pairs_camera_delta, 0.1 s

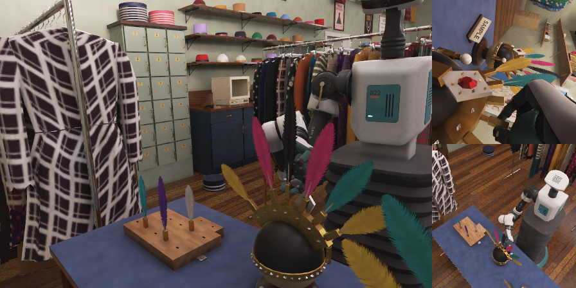R 163 98 656, -63 61 -48, 68 15 -71, 1, tips 15 35 124, 16 56 126, 7 45 64, -10 43 57, -22 42 51. Base. Camera 506, -5 -98 -21

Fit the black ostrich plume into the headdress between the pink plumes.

position x=+0 y=+10 z=+2 rotation rx=+0.7 ry=+0.0 rz=-0.2 grip=-1 thumb thumb_x=+2 thumb_y=+11 thumb_z=-3 index index_x=+2 index_y=-10 index_z=-3 middle middle_x=+0 middle_y=+0 middle_z=+0 ring ring_x=+0 ring_y=+0 ring_z=+0 little little_x=+0 little_y=+0 little_z=+0 | base forward=+0 left=+0 turn_left=+0.0
